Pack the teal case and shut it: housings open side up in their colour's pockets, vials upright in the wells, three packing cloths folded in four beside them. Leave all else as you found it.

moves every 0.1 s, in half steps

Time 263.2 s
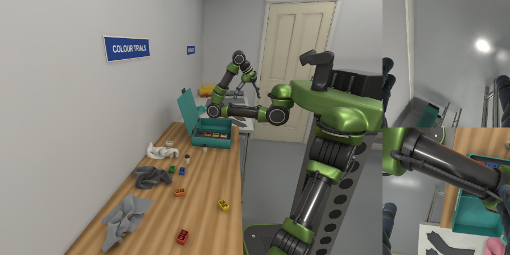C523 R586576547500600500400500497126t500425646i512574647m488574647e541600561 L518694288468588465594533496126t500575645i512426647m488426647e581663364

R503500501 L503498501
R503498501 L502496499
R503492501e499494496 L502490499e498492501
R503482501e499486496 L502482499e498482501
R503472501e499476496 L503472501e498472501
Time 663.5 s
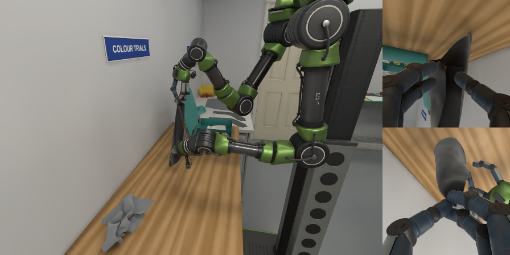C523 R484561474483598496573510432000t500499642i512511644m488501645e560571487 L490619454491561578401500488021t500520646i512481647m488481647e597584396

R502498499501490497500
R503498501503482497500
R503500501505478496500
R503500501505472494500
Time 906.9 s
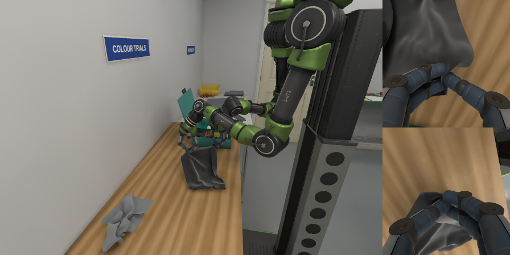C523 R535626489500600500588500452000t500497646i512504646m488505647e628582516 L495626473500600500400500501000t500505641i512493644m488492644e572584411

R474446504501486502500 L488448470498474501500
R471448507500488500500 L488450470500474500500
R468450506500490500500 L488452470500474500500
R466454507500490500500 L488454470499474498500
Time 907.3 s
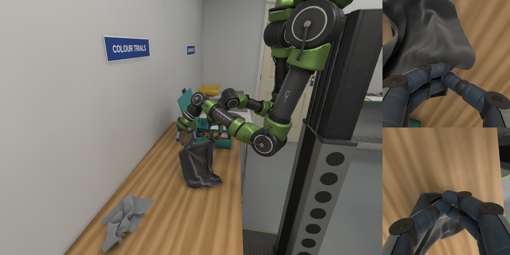C523 R530617490500600500591500459000t500497646i512504646m488505647e624584513 L493618468500600500401500486000t500504641i512493644m488492644e570583412

R464454507500490500500 L488454470497472499500
R463454508500490500500 L488452470498472501500
R463454508500488500500 L489452472500472500500
R461454508500488500500 L490452474500474500500
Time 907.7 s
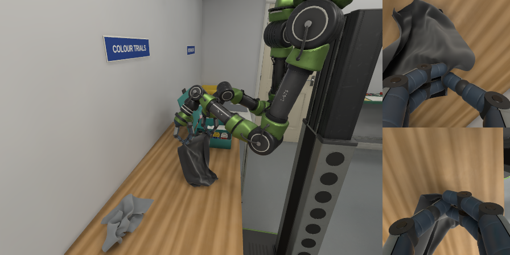C523 R524610491500600500593500464000t500497646i512504646m488505647e616585510 L491611464500600500404500472000t500504641i512493644m488492644e567583414

R463452508500488500500 L492452475500474500500
R461450508501490502500 L495450477500474500500
R463450508501492502500 L497450476501474502500
R463448508501494502500 L497448478504476505500
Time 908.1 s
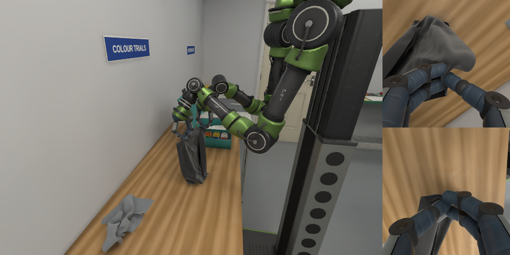C523 R516601493499600500596500471000t500497646i512504646m488505647e608585507 L489601459500600501410500455000t500504641i512493644m488492644e564582415

R462448506500494500500 L500448479505476509500
R460446506502494499500 L500446481507478510500
R460446506502494499500 L500446481508478512500
R460444506500494500500 L500446481508478512500
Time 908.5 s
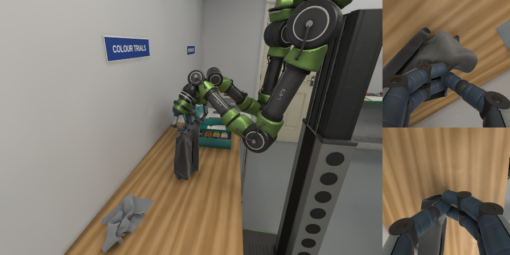C523 R510594494500600500596500474000t500497646i512504646m488505647e596585504 L488594456495600504417498445000t500504641i512493644m488492644e563581416

R460444506 L500444481508478512500
R458444505500496500500 L501444483508478512500m500511495
R459444505500496500500 L501444485507480510500
R466452505500496500500 L503452489507482508500
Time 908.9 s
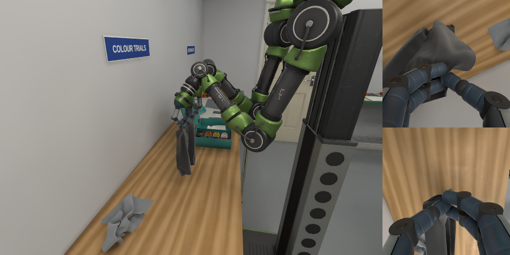C523 R501583495500600500597500477000t500497646i512504646m488505647e584582503 L488583453486599508426495433000t500504641i512493644m488492644e562581417

R474462504500496500500 L503462491506486506500
R484476503
L503490497
hold
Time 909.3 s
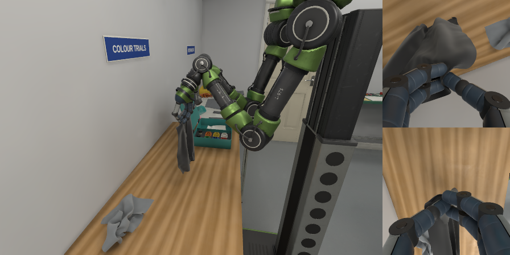C523 R497578496500600500598500478000t500497646i512504646m488505647e578581502 L488578452483598510430495429000t500504641i512493644m488492644e561581418

Lt500488494
hold
Li500511495
Lm500512495
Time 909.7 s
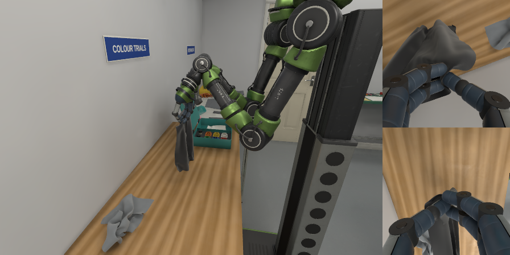C523 R497578496500600500598500478000t500497646i512504646m488505647e578581502 L488578452483598510430495429000t500504642i512492645m488492645e561581418

hold
hold
hold
hold
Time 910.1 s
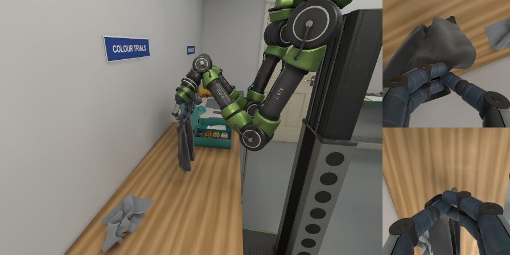C523 R497578496500600500598500478000t500497646i512504646m488505647e578581502 L488578452483598510430495429000t500504642i512492645m488492645e561581418

hold
hold
hold
hold
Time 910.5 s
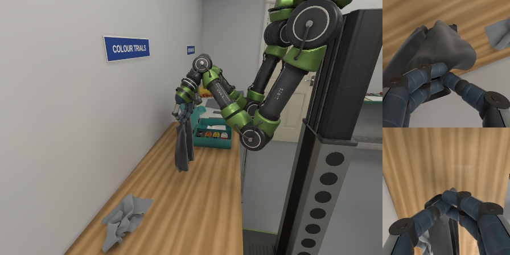C523 R497578496500600500598500478000t500497646i512504646m488505647e578581502 L488578452483598510430495429000t500504642i512492645m488492645e561581418

hold
hold
hold
hold
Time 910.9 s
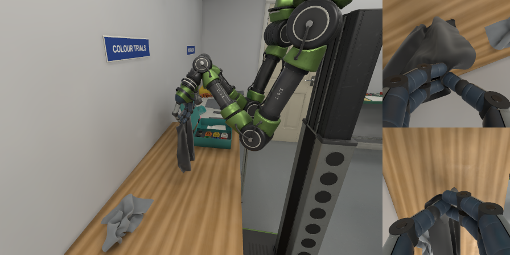C523 R497578496500600500598500478000t500497646i512504646m488505647e578581502 L488578452483598510430495429000t500504642i512492645m488492645e561581418

hold
hold
hold
hold
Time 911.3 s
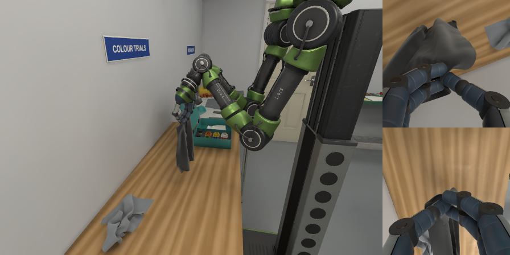C523 R497578496500600500598500478000t500497646i512504646m488505647e578581502 L488578452483598510430495429000t500504642i512492645m488492645e561581418

hold
hold
hold
hold
